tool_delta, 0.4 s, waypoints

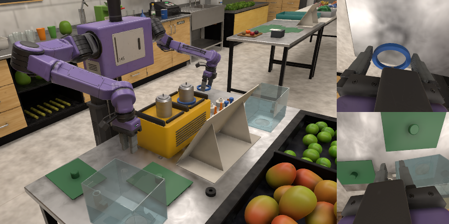R -165 552 824, 0 100 1, 83 0 -56, 30. L 222 671 1683, -17 98 12, -55 1 -83, 91. Base. Camera 718, -2 45 89, 100 4 0

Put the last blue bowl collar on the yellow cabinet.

R500500500 L512631397499500498490 B500500500
